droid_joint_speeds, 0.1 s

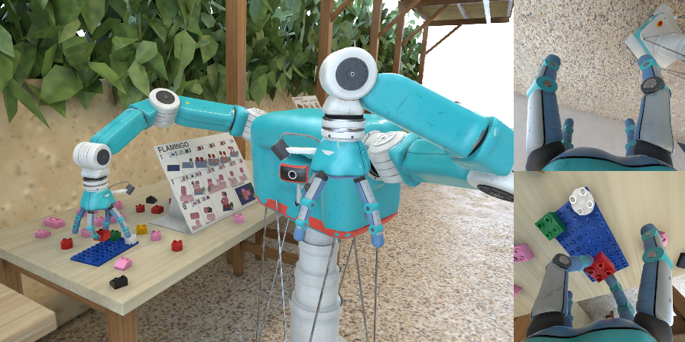R joints 104 40 -115 63 122 -68 -14, 592 -232 67, -3 -3 -100, 69 72 -4, 27, tips 0 -21 122, 76 0 122, 0 20 122, -76 0 122. L joints 65 87 -29 103 -76 115 -53, 404 432 274, 0 0 -100, 0 -100 0, 126, tips 0 73 123, 73 0 123, 0 -73 123, -73 0 123. Torso joints 322. Base. Camera 813 800 482, -56 -79 -24, -82 58 1

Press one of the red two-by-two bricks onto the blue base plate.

[-0.19, -0.22, 0.03, -0.46, 0.08, -0.09, 0.15, 0.90, 0.000, 0.000, 0.000, 0.000, 0.000, 0.000, 0.000, 0.000, 0.000, 0.000, 0.000, 0.000, 0.00, 0.00, 0.00, -0.01, 0.00, 0.00, -0.01, 0.00, 0.000, 0.000, 0.000, 0.000, 0.000, 0.000, 0.000, 0.000, 0.000, 0.000, 0.000, 0.000, 0.000, 0.000, 0.000, 0.00]
